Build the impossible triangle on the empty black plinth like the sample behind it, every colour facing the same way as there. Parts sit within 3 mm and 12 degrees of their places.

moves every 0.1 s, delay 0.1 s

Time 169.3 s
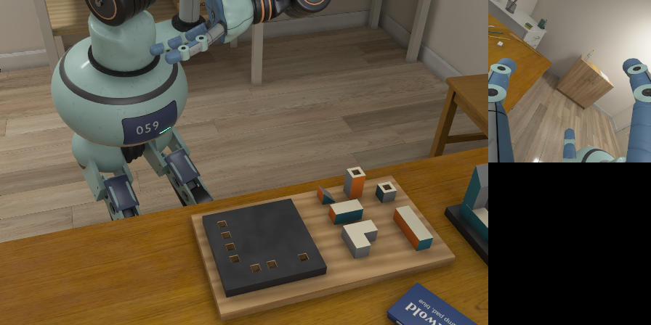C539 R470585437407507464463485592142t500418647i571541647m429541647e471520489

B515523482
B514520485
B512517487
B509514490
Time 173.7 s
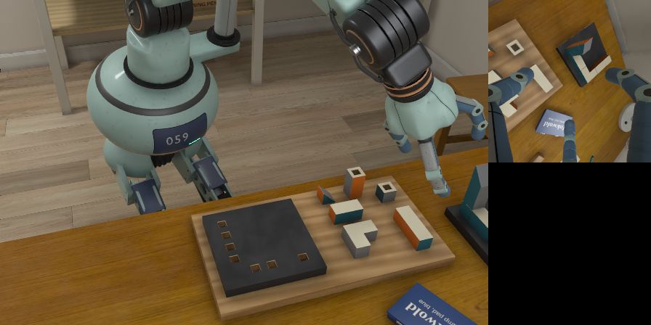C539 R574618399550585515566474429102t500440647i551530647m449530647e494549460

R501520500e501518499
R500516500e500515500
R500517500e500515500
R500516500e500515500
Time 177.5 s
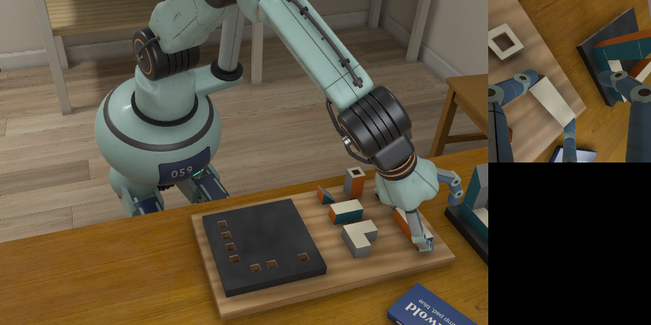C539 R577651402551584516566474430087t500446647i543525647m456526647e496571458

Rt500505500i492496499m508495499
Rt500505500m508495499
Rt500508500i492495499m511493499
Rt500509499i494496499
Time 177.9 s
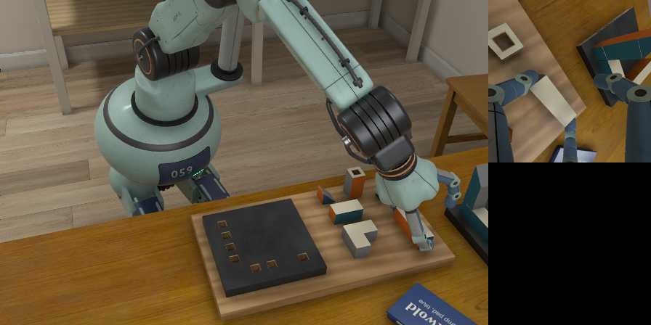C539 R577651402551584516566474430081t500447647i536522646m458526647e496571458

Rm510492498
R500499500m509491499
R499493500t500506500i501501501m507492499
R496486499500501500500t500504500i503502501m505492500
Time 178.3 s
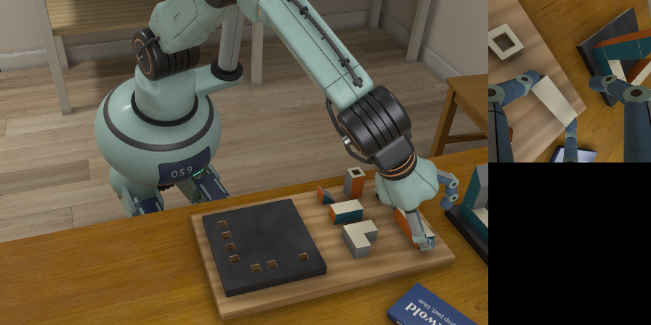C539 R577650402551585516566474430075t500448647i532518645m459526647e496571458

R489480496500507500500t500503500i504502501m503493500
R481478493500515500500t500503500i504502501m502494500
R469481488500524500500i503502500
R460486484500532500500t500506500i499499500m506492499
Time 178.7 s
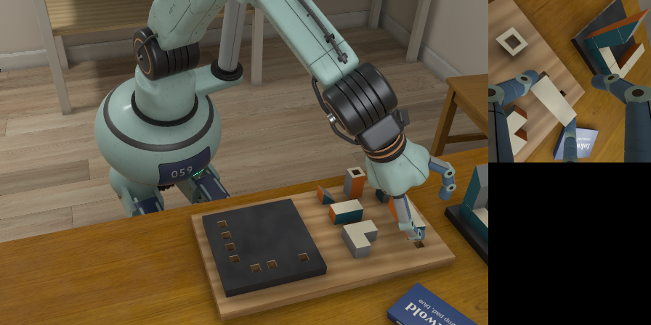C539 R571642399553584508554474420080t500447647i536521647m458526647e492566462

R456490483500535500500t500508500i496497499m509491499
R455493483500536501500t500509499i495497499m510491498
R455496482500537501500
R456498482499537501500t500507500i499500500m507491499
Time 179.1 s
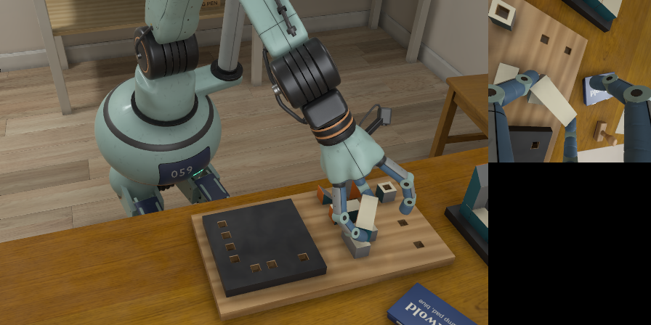C539 R551638390549585480505475403076t500447647i532519646m459526647e482555472

R457499482499536501500t500505500i502501500m504491499
R457499482500536500500t500504500i504502501m502492500
R460501482500534500500t500504500i505503501m502494500
R464504484500531501500
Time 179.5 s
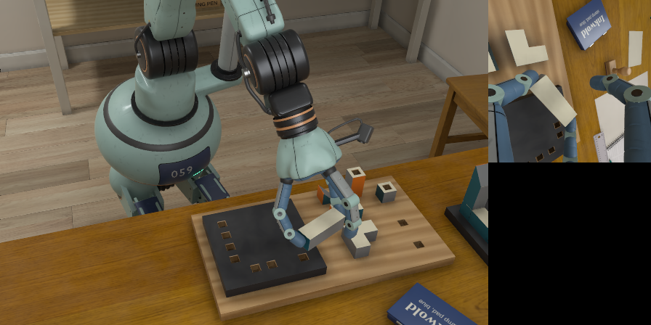C539 R532638381532585457453475415078t500447647i534520646m458525647e477550479

R473507488500523501500t500507500i499499500m507492499
R483509492500515501500t500508500i495497499m509491499
R492507496500507501500t500509499m510491498
hold
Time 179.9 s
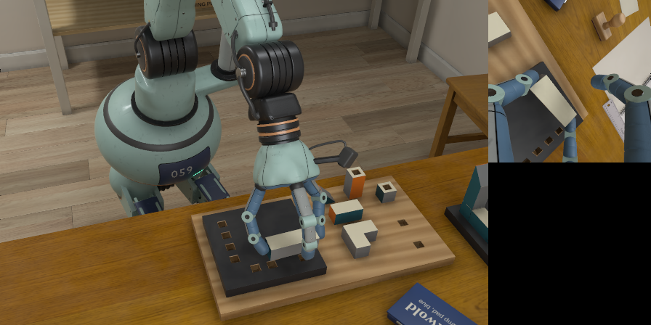C539 R521641376517585450430474433077t500447647i533519646m458525647e477550479

Rt500507500i500500499m507491499
R500500500t500505500i503502500m504492499
R500501500500501500500t500504500i505503501m502493500
R498504501498503499500t500503500i505503501m502495500
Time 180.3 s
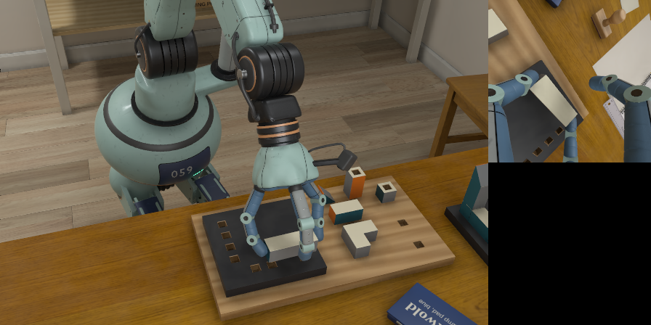C539 R521641376516585450430474434077t500447647i533519645m459526647e477550478

R498507502496504497500t500504500i502501501m503494500
R499506502t500507500i497498500m508491499
R499505501t500509499i495497499m509490498
R500506500m510490498
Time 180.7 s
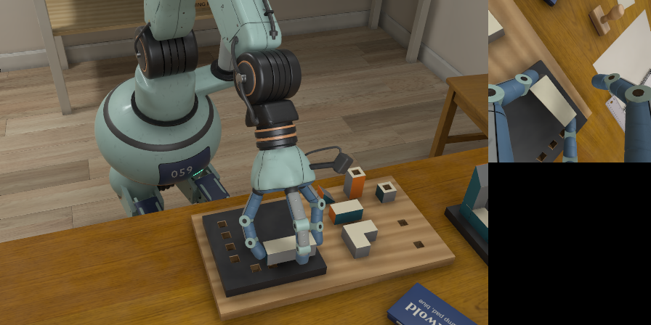C539 R520644377516583446427474437079t500447647i535520646m458525647e477550479

R500507500m509491498
R500507500t500506500i501501500m506491499
R500506500t500505500i503502500m503492499
R500504500t500504500i505503501m502493500
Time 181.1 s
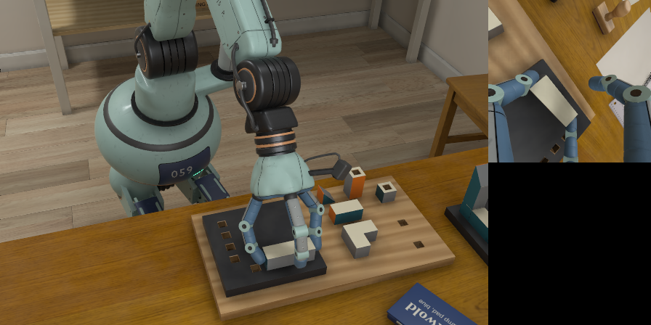C539 R520647377516583446427474437076t500447646i532518645m460526647e477551478

Rt500503500m502494500
Ri503502501
Rt500505500i499500500m504492499
Ri498499500m504494500
Rt500501500i499499500m501498500
R500500500t500499500i501501500m499501500
Rt500496500i504502500m497501500
Rt500495500i506503500m495502500
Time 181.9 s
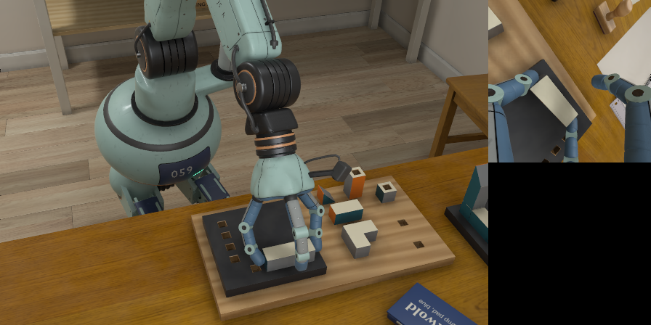C539 R520647377516583446427474437080t500446646i536521646m459528647e478551478

Rt500490500i515508500m490503500
R500498500t500495500m492502500
R500488500t500499500
R503478501t500503500
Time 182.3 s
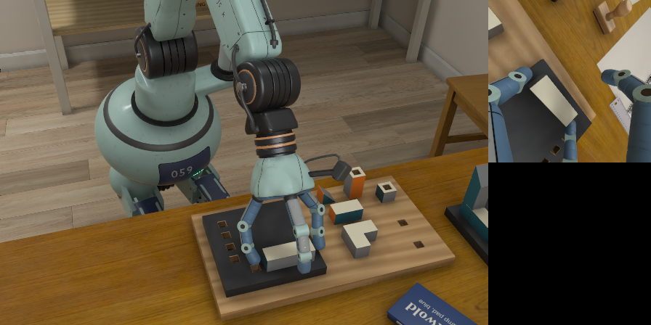C539 R520646377516583446427474437101t500438647i549528647m450530647e478551478

R515471508501499500500
R529469515502499501500t500509500i494497500m504497500
R542479521502499501500t500514500i489494500m510494500
R549493524502498501500t500512500i489494500m510494500
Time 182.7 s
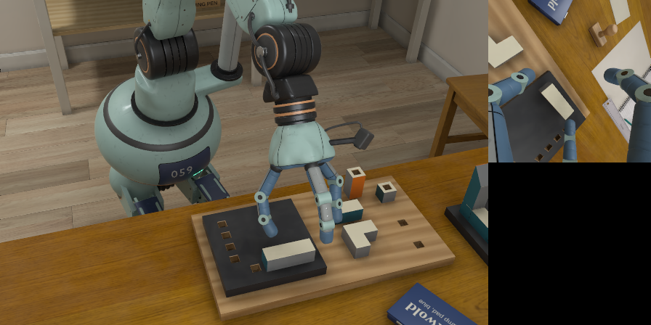C539 R531633383516584448428474436091t500447647i546527646m453528647e477549483

R550507524503498501500i495497500m509494500
R545517523503498501500t500503500i496498500m504497500
R530524515t500501500i497498500
R515526508501499500500t500505499i491495499m506496499
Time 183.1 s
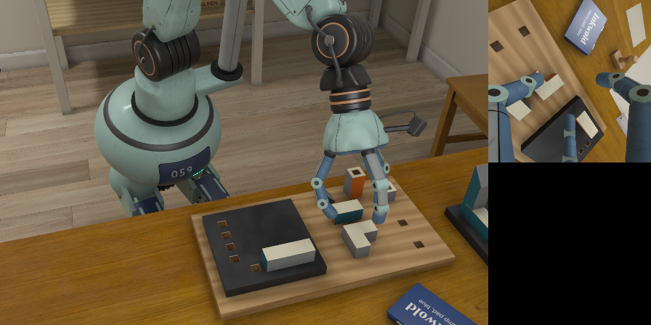C539 R549638392515586451430475434076t500454647i540523646m460523647e482551481

R505516503t500502500i498499500m503498500
R501505501t500501500i501501500m501500500
Rt500498500m498502500
Rt500499500
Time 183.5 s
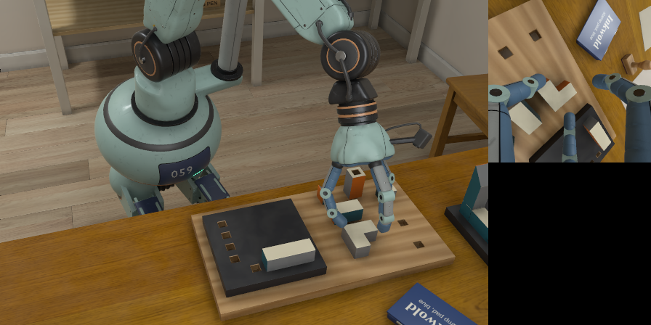C539 R551644393515586452430475433070t500457646i537521646m463521647e486553479

R500501500
R499508499
R499516499500501501500
R500519500
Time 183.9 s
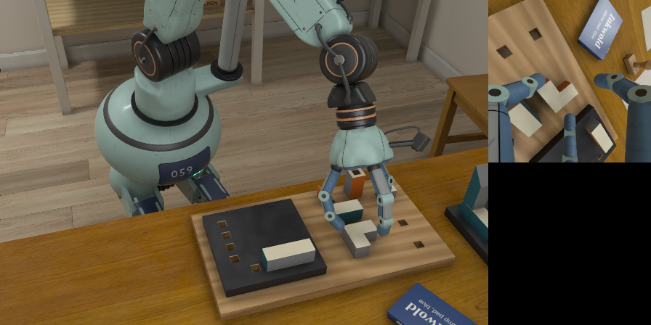C539 R550646393515586452430475433073t500456646i538522646m462523646e486553478

R501517500500500500500
R500511500
hold
hold
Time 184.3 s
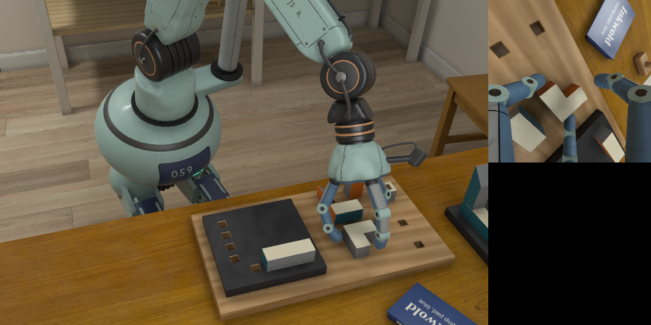C539 R551652393514586452430475434073t500456646i538522646m462523646e488555476

Rt500506500i495497500m505497500
Rt500501500i498499500m502499500
Rt500505499i494496499m506496499
Rt500505500i496498500m504497500
Rt500504500i496498500
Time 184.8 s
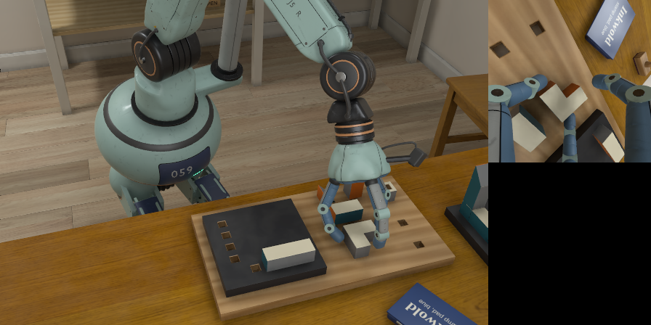C539 R551652393515586452430475434064t500460646i534520646m465520646e488555476

Rt500504501i497498501m503498501
Rt500499500i497498500m499500500
Rt500501500i499499500m502499500
Rt500505499i495497499m506496498
Rt500507499i493496498m509494498
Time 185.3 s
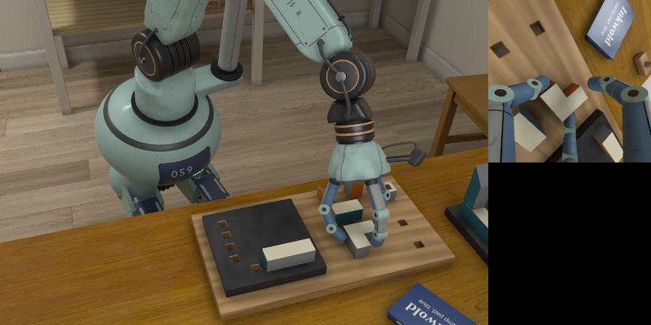C539 R551652393515586452430475434058t500462647i530518646m467519647e488555476

hold
Rt500508498i494497498m509494498
Ri497498499m508493498
hold
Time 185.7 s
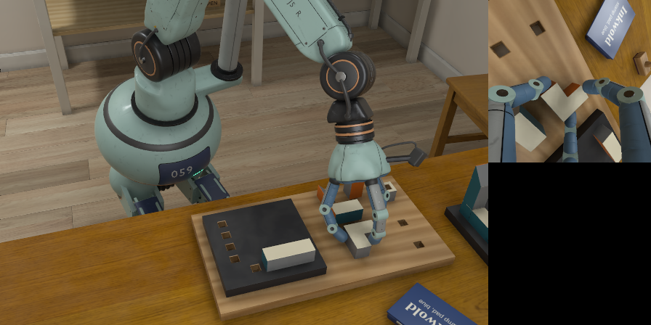C539 R551652393515586452430475434050t500464646i523514644m470519646e488555476

hold
R499492501500499500500
R496482501500497500500
R487473498501490501500
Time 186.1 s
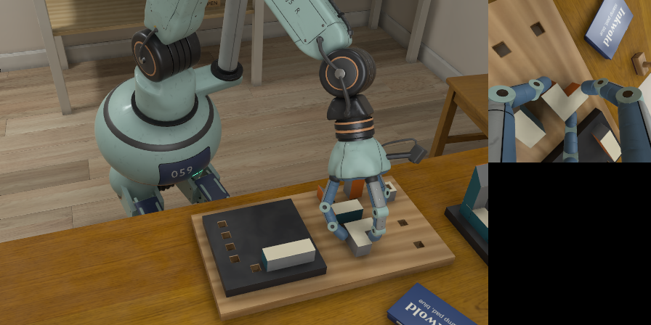C539 R550650393515586452430475433049t500464646i522513644m470520646e487554477

R478469494502483502500m506491498
R471474491502476503500
R468481490502472503500
R467487489502471502500
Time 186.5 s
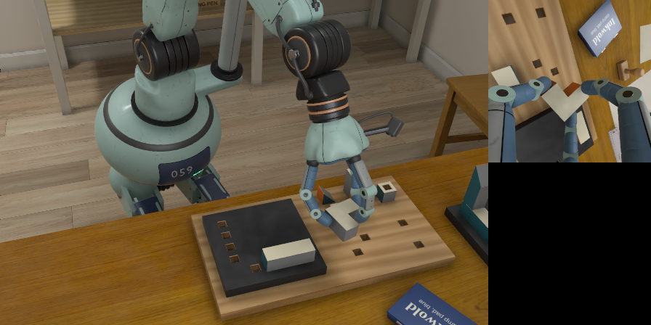C539 R540638391526588460453475415049t500464646i522513644m470520646e480550481

R468491489502471501500
R468494490502471500500
R469495490501471500500
R469496490500471500500m506490497
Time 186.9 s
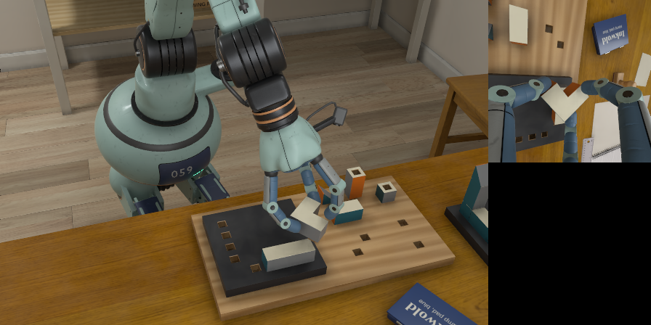C539 R527634386540589477494478403049t500464646i522513644m470519646e475550479

R468499490501470499500
R468500489501470499500
R469501489500471498500
R469503490500471497500
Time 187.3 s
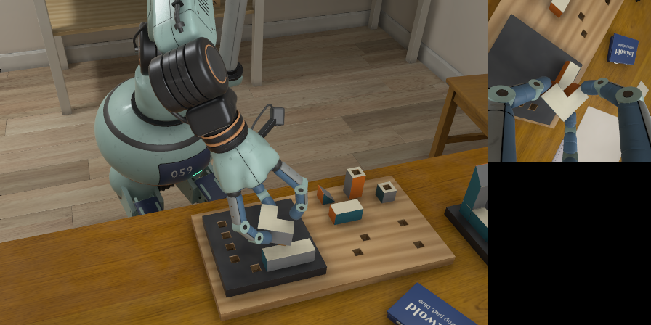C539 R513633382547588498537478410049t500464646i522513644m470519646e473554469

R470506491500473497500
R479513493500480498500
R489518496500489499500
R495513499
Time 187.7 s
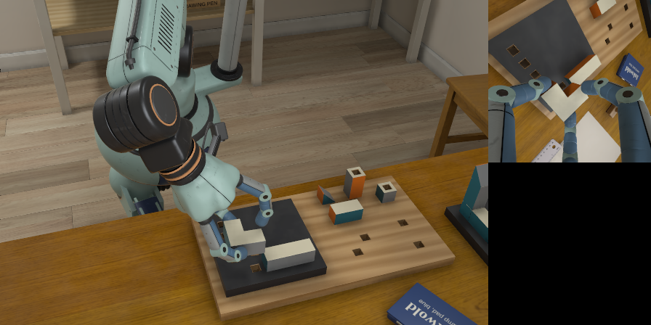C539 R502637379549586515564475427049t500464646i522513644m470519646e469563455

R499504500499499500500
hold
R500500500500500500500
R500501500
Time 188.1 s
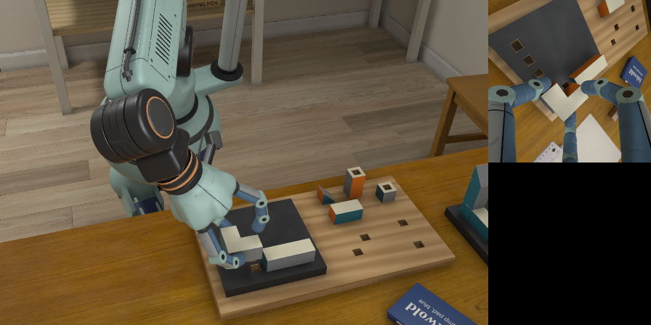C539 R502639379549586515566475429049t500464646i522513644m470519646e468564454

R502502500501500499500
R504504500501500498500
R503508499
R501509500
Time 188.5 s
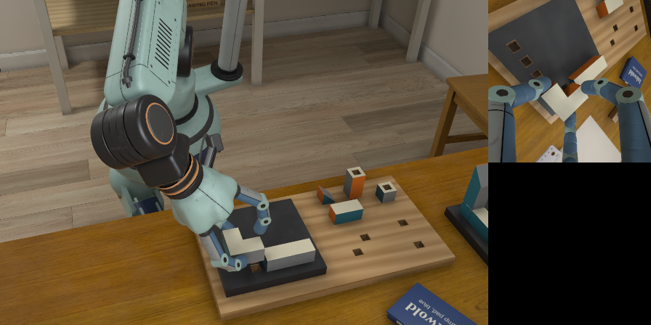C539 R503641379551585516565474429049t500464646i522513644m470519646e468565453

R501508501
R501507501
R501505500m506490498
R501503500
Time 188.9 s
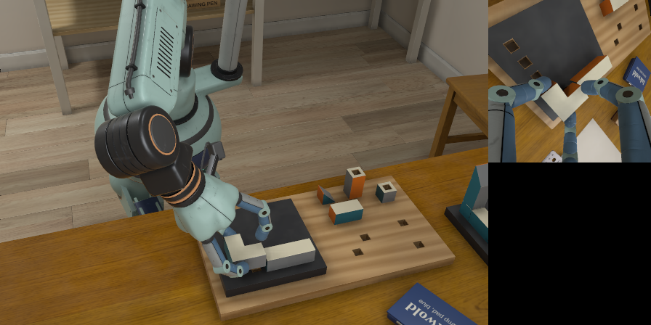C539 R503644379551585516565474429049t500464646i522513644m469519646e469566452

R500504500
R500506500
R500507500
R500507500
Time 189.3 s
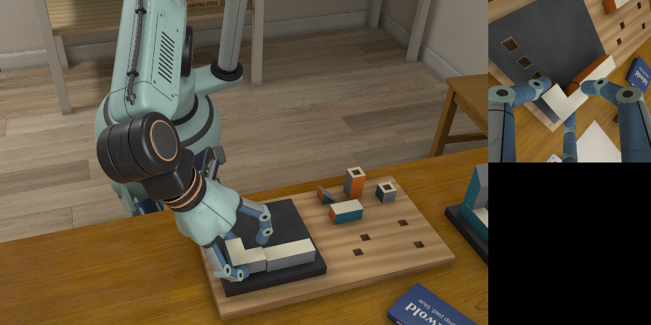C539 R503647379551585516565474429049t500464646i522513644m469519647e469566451

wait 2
R500501500
hold
Rt500505499m505493498
R500500500t500502500m502497500
Rt500499500i501501500m499500500
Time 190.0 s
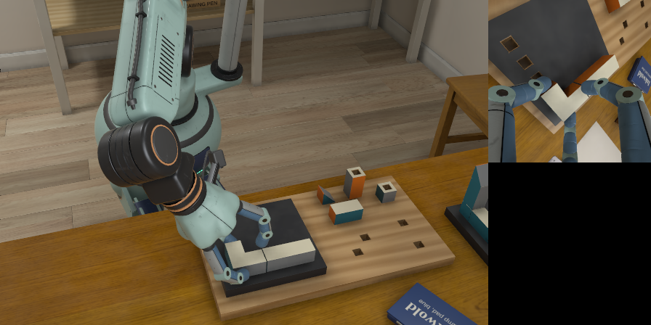C539 R503648379551585516565474429049t500464646i522513644m469519647e469567451

R500500500t500497500i503502500m497501500
Rt500495500i505503501m495502500
Rt500491500i512507502m492503500
R500497500t500494500i512507502m495502500
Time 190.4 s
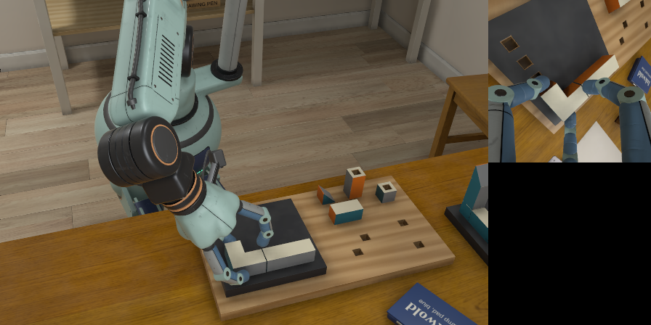C539 R503647379551585516565474429055t500461647i525514644m467520647e469567451

R500486500t500497500
R503476502t500507500i495497501m506496500
R517474511t500512500i490494501m510494500
R533478522t500512500m511494500
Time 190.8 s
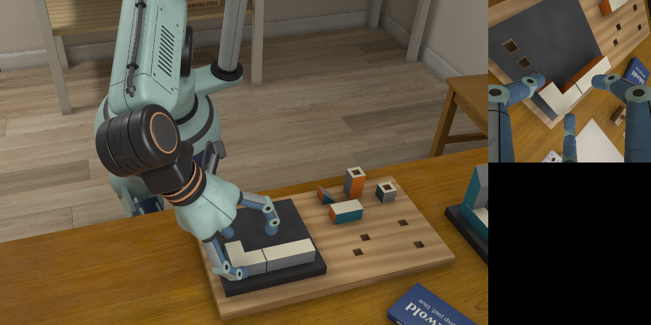C539 R504642379551585516565474429068t500457647i535520646m463522647e469565453

R544487529500499500500t500511500i495497500m510494500
R548496532t500505500i497498500m505497500
R550502533t500501499i497499499m502499499
R550504534t500504499i493496498m506497498
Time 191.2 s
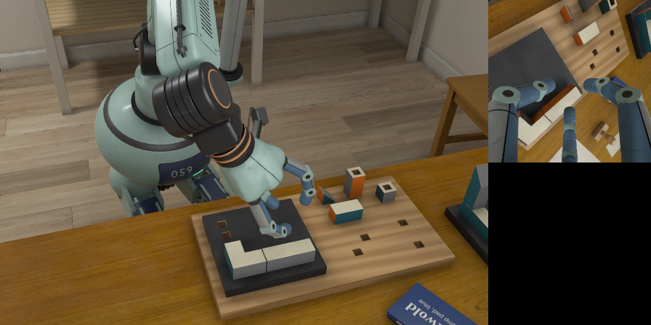C539 R521636391550585516566474429043t500471647i525515647m474515647e474558463

R548507533500500499500t500500501i499500500m501500500
R546511531t500503500i496498499m504497499
R534516523t500500501i503501501m499500501
R521518514500499500500
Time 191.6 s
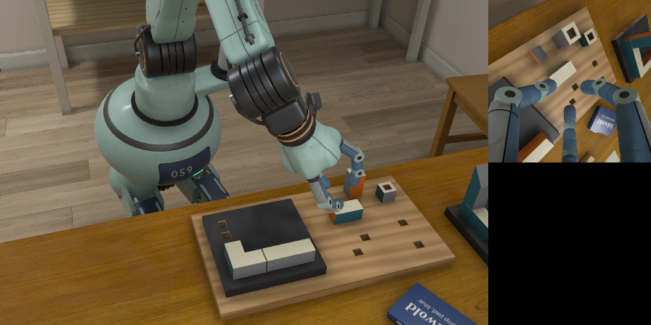C539 R542639406551585516566474429037t500472647i522513646m477514646e479555471

R509512506m498501501
hold
hold
hold
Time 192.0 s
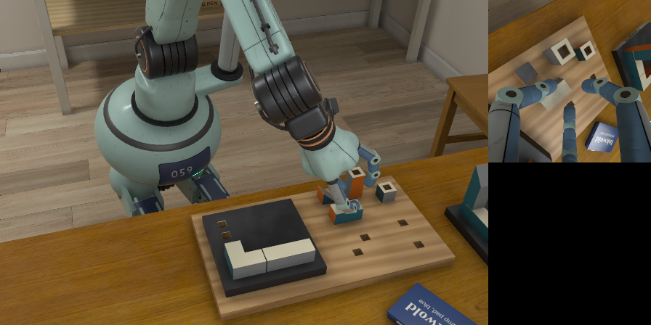C539 R548644410550585516566474430039t500472647i524513647m476513647e481555471

hold
R501508499
R501516499
R501519499
